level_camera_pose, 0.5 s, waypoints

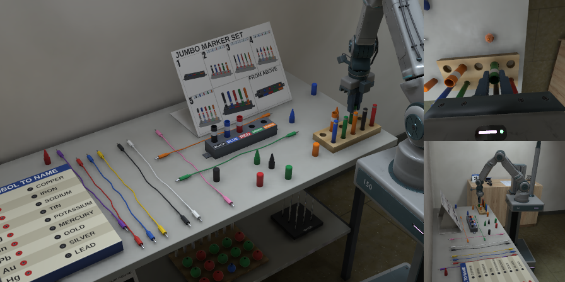R 454 970 1557, 0 100 -1, 84 0 54, 19. Base. Camera 1055, -1 58 82, 100 2 0
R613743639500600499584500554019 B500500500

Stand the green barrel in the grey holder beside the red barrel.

R598730637499600499584501554000
